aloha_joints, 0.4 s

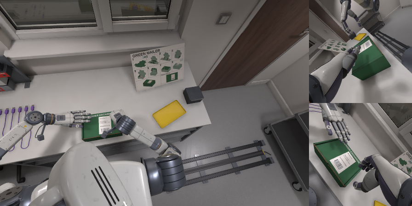R joints 12 19 -40 136 8 -99 28, 383 -58 919, -3 -1 -100, 93 36 -3, 50, tips 15 14 124, 21 80 125, 4 80 125, -12 79 122, -28 81 109. L joints 33 57 -57 97 -69 53 103, 442 186 840, 1 -25 -97, -3 97 -25, 27, tips 55 -104 74, 27 -144 97, 4 -149 106, -18 -145 98, -40 -123 85. Torso joints 745. Base. Camera 81 -109 1793, 40 -20 -89, -22 -97 12
[0.580, 0.995, -0.992, 1.702, -1.197, 0.924, 1.806, 0.29, 0.055, -0.104, 0.074, 0.027, -0.144, 0.097, 0.004, -0.149, 0.106, -0.018, -0.145, 0.098, -0.040, -0.123, 0.085, 0.203, 0.325, -0.699, 2.371, 0.143, -1.729, 0.487, 0.52, 0.015, 0.014, 0.124, 0.021, 0.080, 0.125, 0.004, 0.080, 0.125, -0.012, 0.079, 0.122, -0.028, 0.081, 0.109, 0.745, 0.000, 0.000, 0.000]

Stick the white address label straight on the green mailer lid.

[0.541, 1.171, -0.914, 1.691, -1.054, 0.995, 1.699, 0.31, 0.055, -0.104, 0.074, 0.027, -0.144, 0.097, 0.004, -0.153, 0.103, -0.018, -0.145, 0.098, -0.040, -0.124, 0.085, 0.208, 0.416, -0.586, 2.407, 0.289, -1.676, 0.411, 0.52, 0.015, 0.015, 0.124, 0.021, 0.080, 0.125, 0.004, 0.080, 0.125, -0.012, 0.079, 0.122, -0.028, 0.082, 0.109, 0.745, 0.000, 0.000, 0.000]
